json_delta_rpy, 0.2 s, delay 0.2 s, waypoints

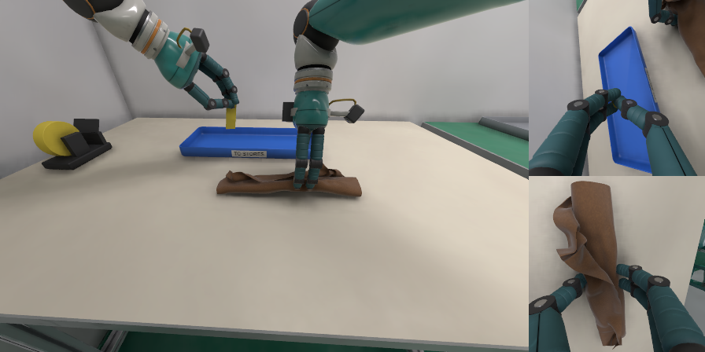R 459 89 34, -31 -11 -94, -89 -32 33, 40, tips 0 -50 145, 12 7 147, -12 9 148. L 531 292 141, 65 -36 -67, -74 -8 -67, 0, tips 0 4 146, 12 -3 147, -12 -5 148. Base. Head 26 34. Camera 186 38 224, 74 36 -56, 43 -90 0

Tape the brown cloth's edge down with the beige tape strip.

{"right": {"position": {"x": -0.4, "y": 0.6, "z": 1.1}, "rotation": {"roll": 0.1, "pitch": -0.3, "yaw": 0.2}, "grip": 0.20, "thumb": {"thumb_x": 0.0, "thumb_y": 27.7, "thumb_z": -2.9}, "index": {"index_x": 0.0, "index_y": -18.8, "index_z": -9.7}, "middle": {"middle_x": 0.0, "middle_y": -19.6, "middle_z": -9.7}}, "left": {"position": {"x": -66.7, "y": -74.9, "z": -15.4}, "rotation": {"roll": 3.0, "pitch": -1.6, "yaw": -24.5}, "thumb": {"thumb_x": 0.0, "thumb_y": -9.1, "thumb_z": -4.1}, "index": {"index_x": 0.0, "index_y": 5.7, "index_z": -2.6}, "middle": {"middle_x": 0.0, "middle_y": 8.3, "middle_z": -4.0}}}
